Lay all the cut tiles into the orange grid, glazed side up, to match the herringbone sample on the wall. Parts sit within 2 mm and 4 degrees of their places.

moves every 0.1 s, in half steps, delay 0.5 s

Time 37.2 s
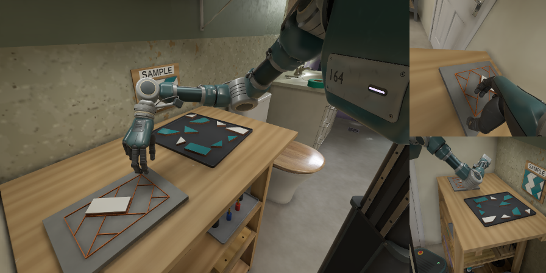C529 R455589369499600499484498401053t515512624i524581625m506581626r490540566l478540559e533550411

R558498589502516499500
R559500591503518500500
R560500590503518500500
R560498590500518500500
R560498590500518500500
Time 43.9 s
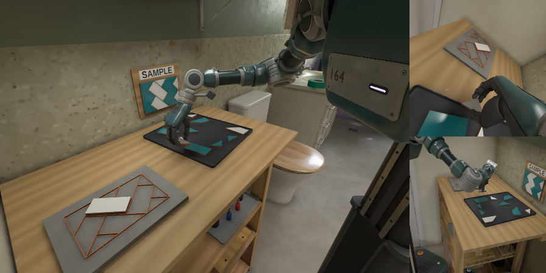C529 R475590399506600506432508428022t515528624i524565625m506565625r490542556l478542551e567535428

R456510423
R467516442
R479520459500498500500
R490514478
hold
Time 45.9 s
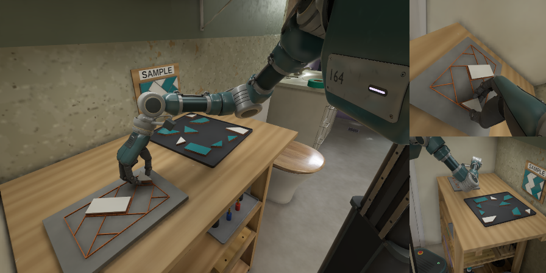C529 R450597360508599508434511426022t515528624i524565625m506565625r490542556l478542551e535554407

R506504501483500517500
Rm500498500r500501499l500500499
R503502500496500505500
hold
hold
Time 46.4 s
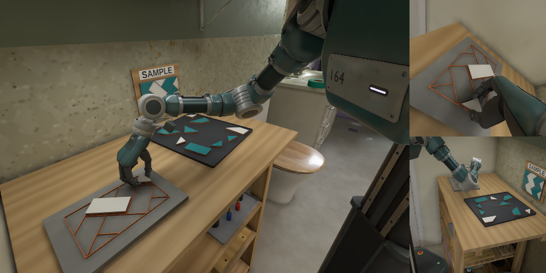C529 R449598359506600507433509426021t515527624i524564625m506564625r490542556l478542551e535555406

R502500499t501508498i499497499
Rt500502500i500499500m500499500
Rt500499500i500501500m500501500
R502498499t500499500i500501500m500502500
Rt500498500i500502500m500503500
R502494499t500498500i500503500m500503500
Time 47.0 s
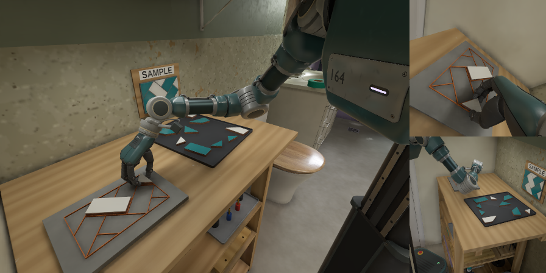C529 R450598360499600499434499425022t515527624i524564625m506564625r490543555l478542551e540556408

R502488496t500493500i500508500m500508500r500499502l500499501
R502482496t500489500i500513500m500512500r500498506l500499503
R502474499t500489500i500513500m500514501r500499504l501498506
R503466500500502500500m500509500r500498504
R508468514500508500500m500505500r500499505l501500502
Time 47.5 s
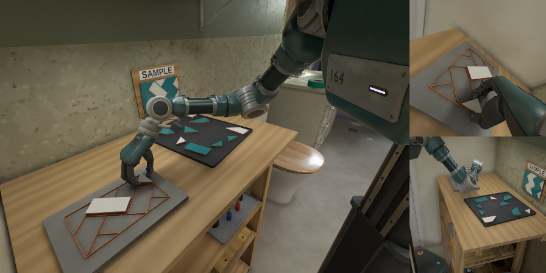C529 R450598360500600499433499425026t515525625i524566625m506566625r490543555l478542551e540556408

R515476531500514500500r500499505l500500502
R523484554500524500500r500500504
R530488571500532500500
R535492581500538500500r500500501l501500502e568482531
R535496585502540499500e569482525
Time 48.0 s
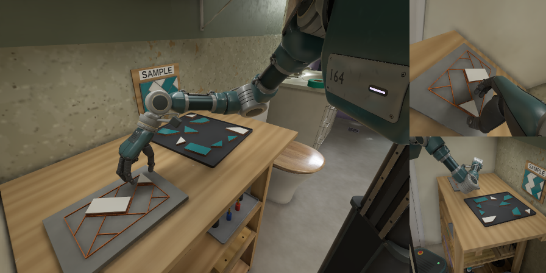C529 R450593360500600499433499426052t515513625i524580625m506580625r490541560l478540556e540554409

R536498587502542499500e567482522
R536498587502542499500l500499501
R536498587503540500500
R536498587503540500500
R536498587500540500500
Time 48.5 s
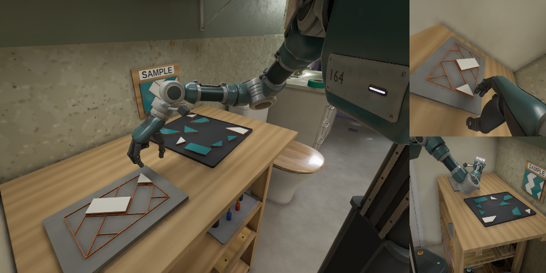C529 R455589375499600499418499443055t515512625i524581625m506582625r490540566l478540558e551550416

R535500585500540500500
R535500585502540499500
R536498587502540499500
R536498587502540499500
R538500586502542499500
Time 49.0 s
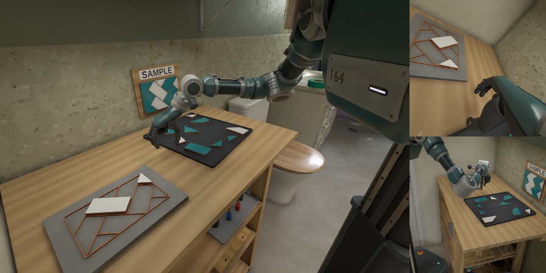C529 R464589398499600500403499477055t515512625i524581625m506582625r490540566l478539560e568545421

R536500587502542499500
R536498587502540499500
R535498585503540500500
R535500585502540499500
R535500585502540499500
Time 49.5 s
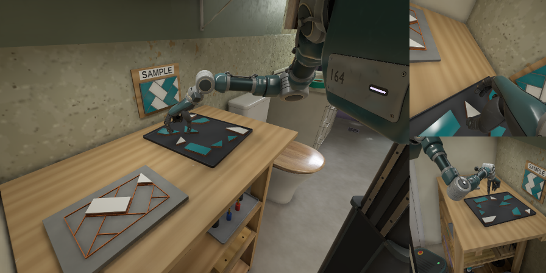C529 R473589421500600499401500513055t515512625i524581625m506582625r490540566l478539560e580545419

R535498588502542499500
R536498587500542500500
R534500584500540500500
R531504576502536499500
R527510567503532500500
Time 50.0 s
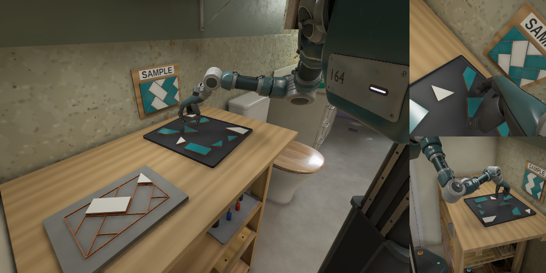C529 R482589444500600500412500548055t515512625i524581625m506582625r490540566l478539560e585547415

R521516551503524500500
R516522533502516499500
R509514516502508499500
hold
hold
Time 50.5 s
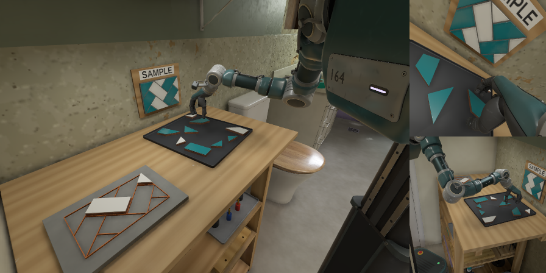C529 R491589467500600499435501576055t515512625i524581625m506582625r490540566l478539560e583548415

hold
R500500497
hold
hold
hold
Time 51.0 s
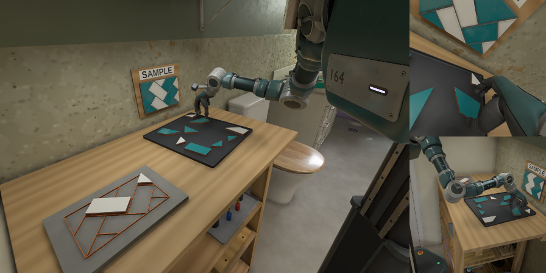C529 R494593475500600500446500584055t515512625i524581625m506582625r490540566l478539560e581550414

R498516501
R497534502500498503500
R498538501
R500528500
R500516497
R500508497
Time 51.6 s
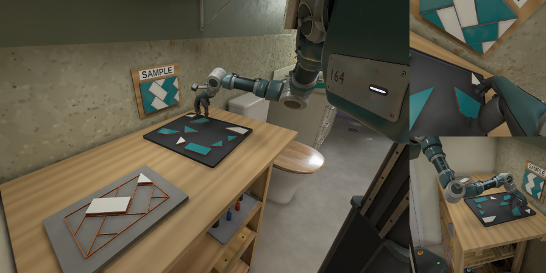C529 R494593475500600501445500584055t515512625i524581625m506582625r490540566l478539560e581550414

R500502497
hold
hold
hold
hold
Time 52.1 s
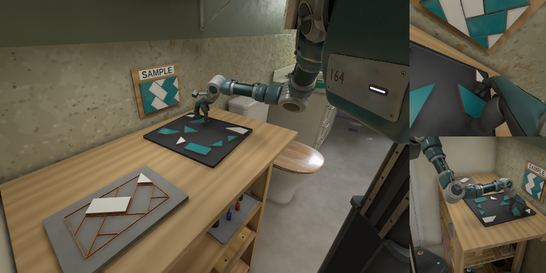C529 R494601476499600500445499583055t515512625i524581625m506582625r490540566l478539560e579552413

hold
R502496499
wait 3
R500500497t500505500i499495500m500495500
R500502497
Ri500495500m500495500
Rt500504500i500495500m500495500
Rt500499500i501500500m500495500
Rt500502500i500499500m500499500
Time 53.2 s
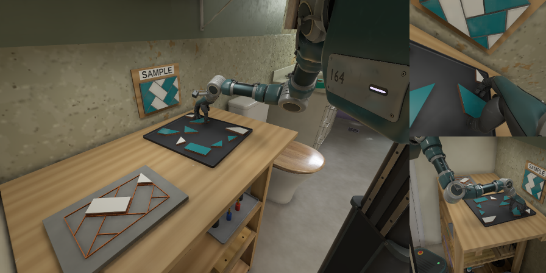C529 R494601476499600500445499583055t515512625i524581625m506582625r490540566l478539560e579552412

Rt500508499i499498499m500499499r500500499l501501499
Rt501513498i499495499m500497499r500500497l501500497
R502492499i499495499
R502484499t501512498i500493499m500494499r500500497l501500497
R500474497r500500497l501501497
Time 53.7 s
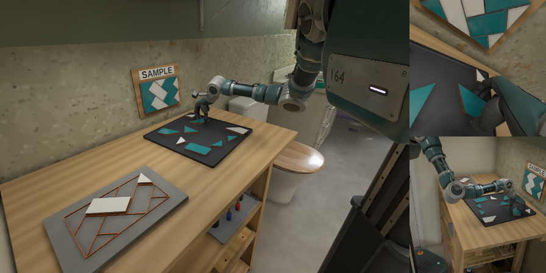C529 R493601476499600500445499583047t515514625i524576626m506576626r490540566l478539560e579552412

R499466496
R498458490500492500500r500500497l500500498
R493456483500484500500r500500497l500500498
R490464472500474500500
R485472464500468500500
R483482458499462498500r500501498l500501498
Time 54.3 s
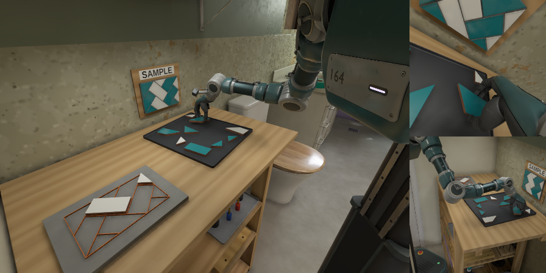C529 R494598476499600500445499583044t515517624i524576625m507576625r490540562l479540555e580551413

R482490457497460500500
R482496457498460501500
R482498457498460501500
R483498455500460500500r499502499l500501500
R482498457499460498500
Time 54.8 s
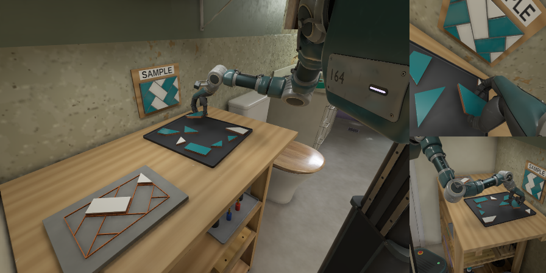C529 R491590470499600500429499571044t515517624i524576625m507576625r490540558l479540553e583547416

R482498457497460500500
R482498457498460501500
R483498455500460500500
R483498455500460500500
R482498457499460498500
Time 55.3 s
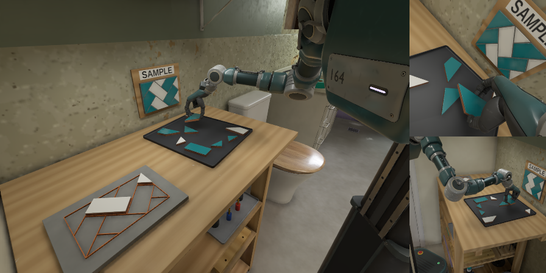C529 R486589459500600499409501541044t515517624i524576625m507576625r490541556l478541551e585543419

R482498457499460498500
R482498457500458500500
R482498457498458501500
R483498455497460500500
R483496455499460498500
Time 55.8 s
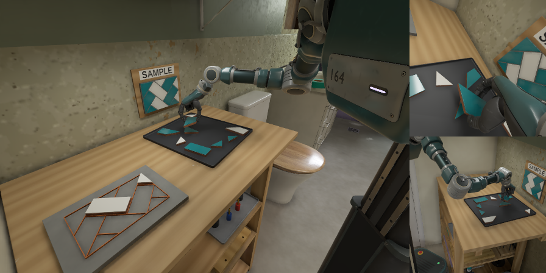C529 R481589448501600499400501505044t515517624i524576625m507576625r490542556l478542551e583539422

R482498454500460500500
R481498455500460500500
R483498455500460500500
R483496458500460500500
R483498455500460500500
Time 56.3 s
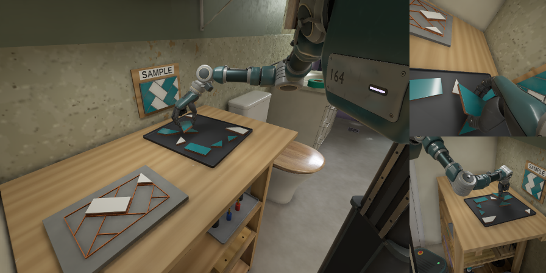C529 R477589437503600499405502469044t515517624i524576625m507576625r490542556l478542551e577537426

R482498454500460500500
R483498455499460498500
R483496455499460498500
R483498455500460500500
R485498454500460500500
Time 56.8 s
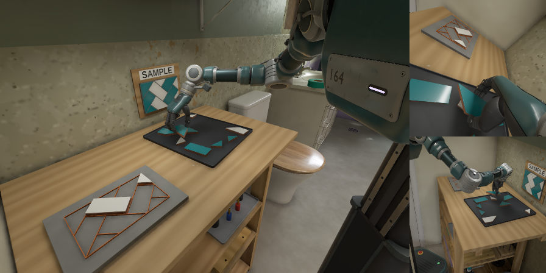C529 R472589426503600500423503437044t515517624i524576625m507576625r490542556l478542551e568536428

R485498454500460500500
R485498454500460500500
R483498455502460499500
R483498455502460499500
R483498455500460500500
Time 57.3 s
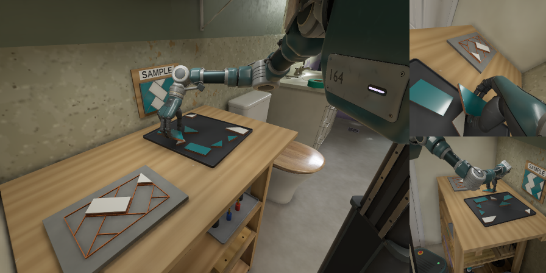C529 R467589415504600502451503413044t515517624i524576625m507576625r490542556l478542551e556537427

R485498454500460500500
R485498454500460500500
R483498455500460500500
R483498455500460500500
R483498455503460500500
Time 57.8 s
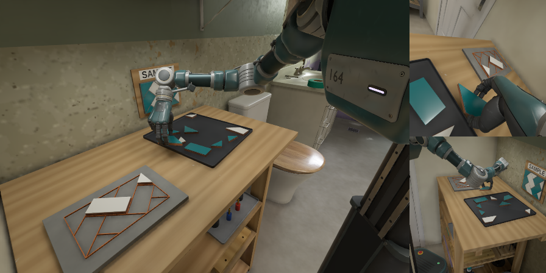C529 R462589404503600504485505401044t515517624i524576625m507576625r490542556l478542551e543539424

R486498456503460500500m499493498r500501499
R485498454500460500500
R483498455500460500500e450486477
R483498455500460500500e450478481
R485498457501460502500e451474483
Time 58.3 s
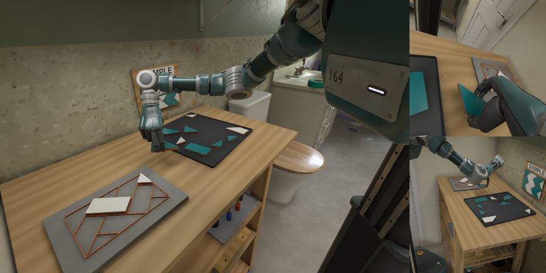C529 R457589393502600505521505402044t515517624i524576625m507576625r490542556l478542551e530541417

R485498454501460502500e450472481
R485498454501460502500e450472477
R483498455500460500500e452474473
R485498457500460500500e451476468
R485496457501460502500e453476467
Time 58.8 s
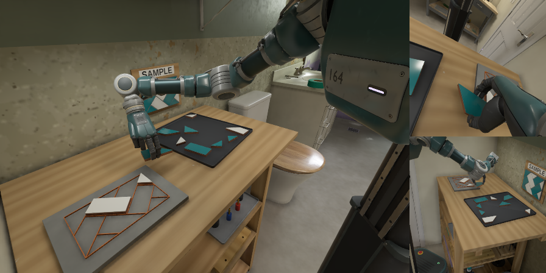C529 R453589382500600506555506417044t515516624i524576625m506576625r490543556l478542551e517539411

R485496454501460502500e455476463
R485498454501460502500e454474462
R485498457501460502500e455474461
R485498457501460502500e459474458
R483498455500458500500e462476453
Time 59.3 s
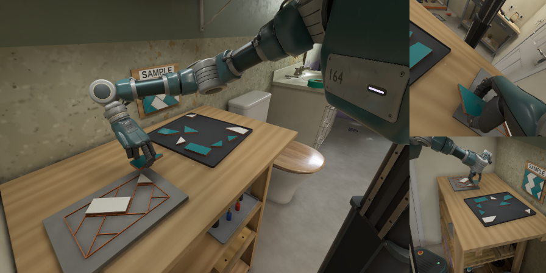C529 R448589371497600506581506442044t515516624i524576625m506576625r490543556l478542551e504533405

R485500457500460500500e466482451
R487504460501464502500
R490508465500468503500
R493514473500476500500
R495518482500484500500
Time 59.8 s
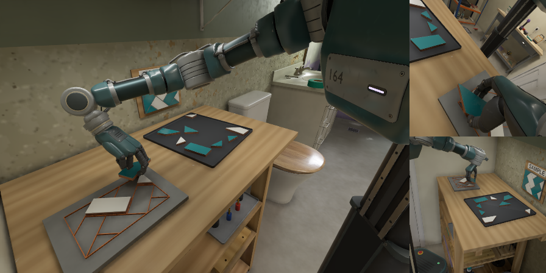C529 R443589360493600505597508475044t515516624i524576625m506576625r490543556l478542551e494526395

R498514490501492502500
hold
hold
R504498499500500500500
hold
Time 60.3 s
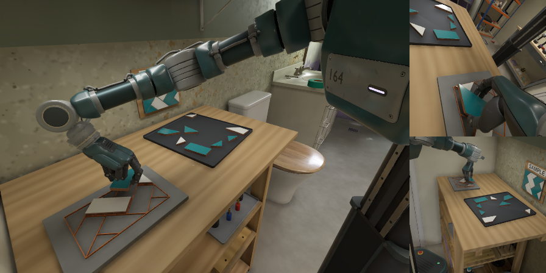C529 R440592352492600503600508503044t515516624i524576625m506576625r490543556l478542551e487524384

R506502501
R507504503502500499500
R508506504
R506508501
R503510500
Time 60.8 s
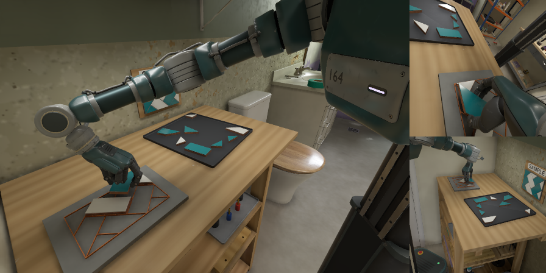C529 R439593351491600503599508506044t515516624i524576625m506576625r490543556l478542551e487525382

R502510499
R503510498
R503508498
R503508498
R505504497
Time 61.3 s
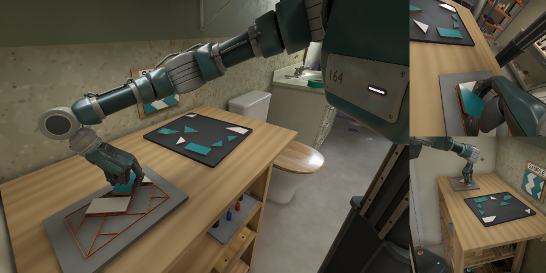C529 R440595352492600504600508506044t515516624i524576625m506576625r490543556l478542551e487526383

R505500494
R502500496497500492500
R499504498493500483500
R499502498494500485500
Rt500512499m500494499
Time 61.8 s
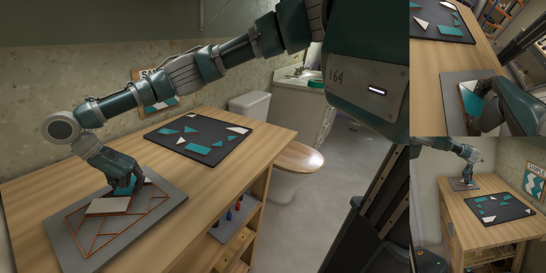C529 R440598352492600504600508506044t515516624i524576625m506576625r490543556l478542551e487527382

hold
hold
hold
hold
R503500498
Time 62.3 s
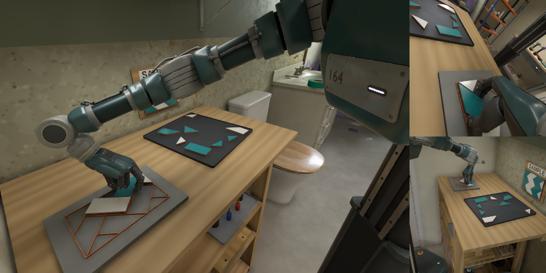C529 R440599352501600500600499505044t515516624i524576625m506576625r490543556l478542551e486527376

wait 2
Rt500510499i499495500m500495499
R503496498t500504500i500498500m500498500
Rt500499500i500501500m500501500
Rt500499500m500501500
R502496499t500498500i500502500m500502500
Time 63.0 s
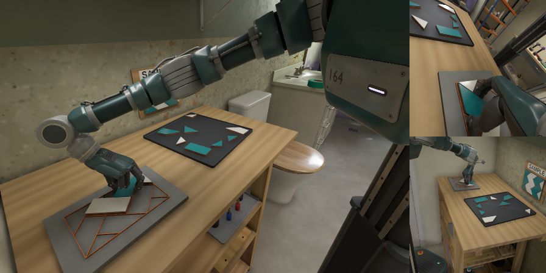C529 R441599352501600500600499506044t515516625i524575625m506576625r490543556l478542551e486527376

R502494499t500498500i500502500m500502500
R503488498t500496500i500504500m500504500r500499501l500500501
R503482498t500497500i500504500m500504500r500498504l501498503
R503472500t500499500l501497504
R503466500r500499507l501497504e496478515
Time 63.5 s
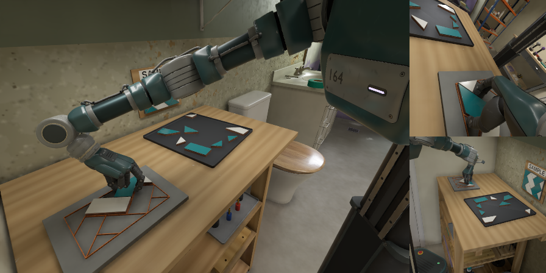C529 R441599352501600500600499506048t515514625i524577625m506577625r490543556l478542551e486527376

R504470509500508500500r500499505l500499505e496474522
R505478521500516500500r500500504l500501503e502480528
R506486540498524501500r500500502l500501503
R508490550498532501500r500500502
R510494556497536500500
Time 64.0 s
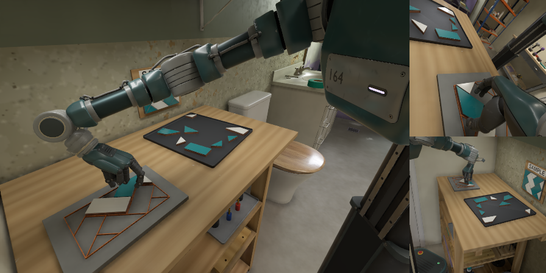C529 R441594352501600500600499506055t515511625i524581625m506582625r490541559l479539554e486526378

R510496559497538500500
R509498562498540501500
R509498562498540501500
R511498561498538501500
R508498560498538501500
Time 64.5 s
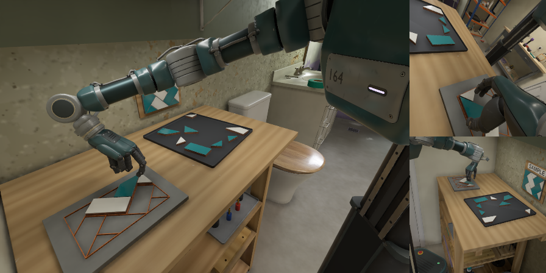C529 R442590361500600500599500486055t515511625i524581625m506582625r490540565l478539559e488522388

R508498560498540501500
R509498562498540501500e529492541
R511498561500538503500
R511498561500538503500
R511498561498540501500
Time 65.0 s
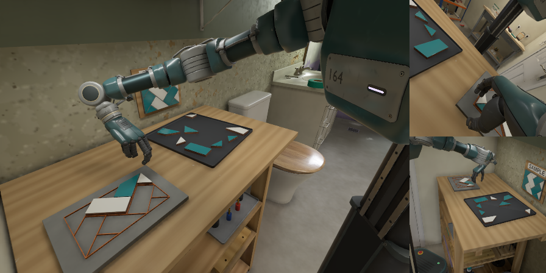C529 R443589377499600497588500453055t515511625i524581625m506582625r490540566l478539559e496523401

R509498562498540501500
R508498560500538503500
R510498559500538503500
R510498559501540502500
R511500561501540502500
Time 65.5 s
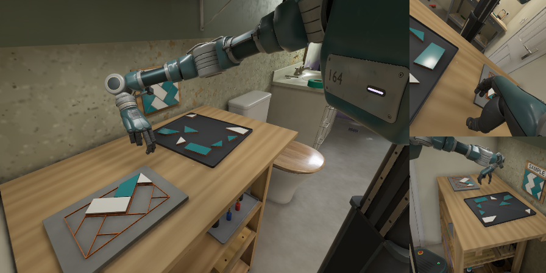C529 R445590393497600497566500425055t515511625i524581625m506582625r490540566l478539559e504521412

R511498561500538503500
R510498559500538503500
R510498559500540503500
R510498559500540503500
R510498559501538502500
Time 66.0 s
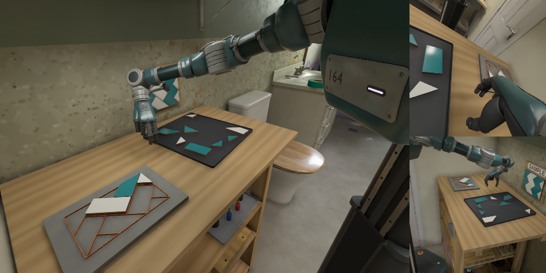C529 R447589410495600498535500406055t515511625i524581625m506582625r490540566l478539559e513521420

R510498559502538503500
R510498559502538503500
R511500558501538502500
R511504554501536502500
R508508546501532502500
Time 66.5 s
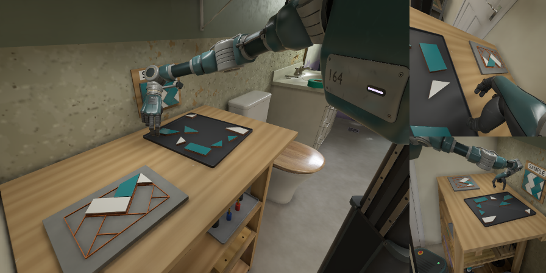C529 R448590426492600499501499400055t515511625i524581625m506582625r490540566l478539559e522520426

R507514534501524502500
R506518523501516502500
R504514509501508502500
hold
hold
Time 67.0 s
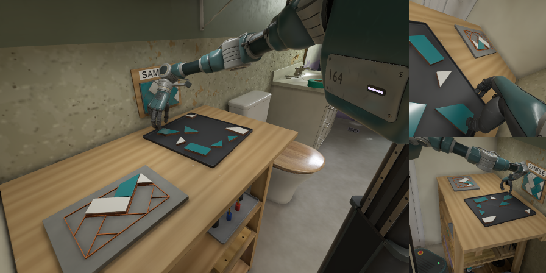C529 R450591442491600503468500405055t515511625i524581625m506582625r490540566l478539559e528519429

hold
hold
hold
R504514495499498498500
R505530494
R504534492499498498500
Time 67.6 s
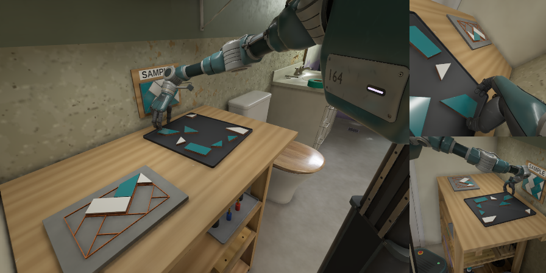C529 R450594446491599504458500409055t515511625i524581625m506582625r490540566l478539559e529520429

R504526495
R504516495
R504508495
hold
R503498498
hold
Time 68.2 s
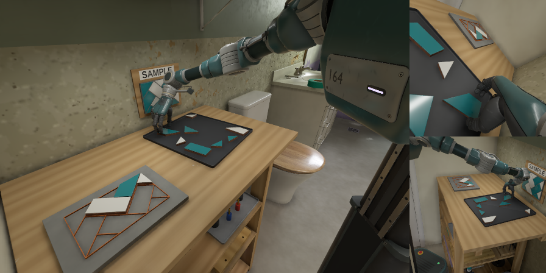C529 R451599446492600503459500409055t515511625i524581625m506582625r490540566l478539559e526523427

hold
hold
hold
R504496495
R505496494
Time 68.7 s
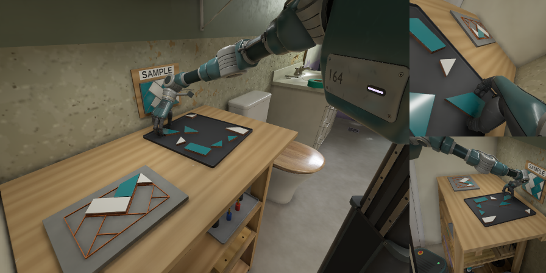C529 R451602446492600503459500409055t515511625i524581625m506582625r490540566l478539559e524524425

R505496494
hold
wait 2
R502498496t500504500i500495500m500495500
R502500496
Ri500495500m500495500
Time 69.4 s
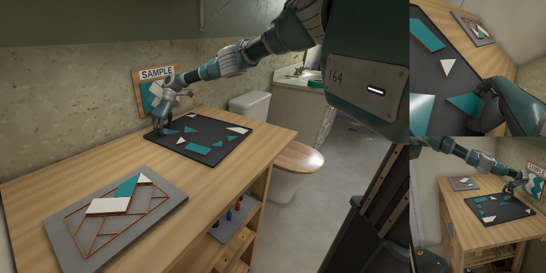C529 R451601446492600503459500409055t515511625i524581625m506582625r490540566l478539559e524524425

Rt500504500i500495500m500495500
Rt500500499i500495500m500495500
Rt500501500i499500500m500499500
Rt501507499i499499500m500499499
R505496497t501513499i499498500m500498499r500500497l501500497
R505490497t501513498i500495499m500496498
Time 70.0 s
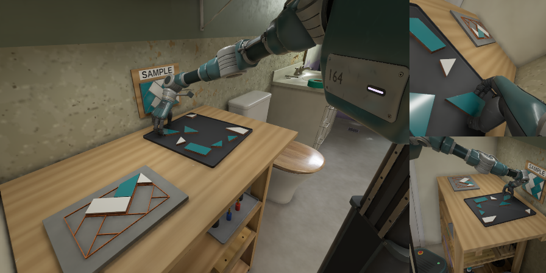C529 R451602446492600503459500409047t515514625i524577625m506577625r490540566l478539559e524525425

R502482496m500495499r500500497
R502472496t500512498i500492498m500492498r500500497l501500498e503484508
R503466493i499492499l501501498e508480511
R500458478500506500500i499493499r500500497l500500498
R494456453500512500500m500494499r500500497l500500498
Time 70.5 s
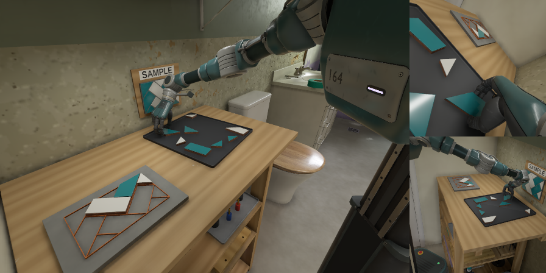C529 R451602446492600503459500409045t515516625i523576626m506576625r490540564l479539558e524525425

R489462425502518499500
R487472404502522499500r500501497l500501498
R484484389502526499500
R482490383499528498500
R481496382499530498500r500501499l500501499e500490503
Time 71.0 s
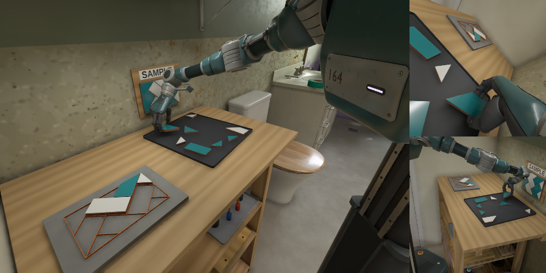C529 R450594443492600504457500410044t515516624i524575625m506575625r490540560l479540555e528520429

R482498383499530498500
R481498382499528498500
R482498381499528498500r499501499l500501499
R481496382500530497500
R482498383500530497500
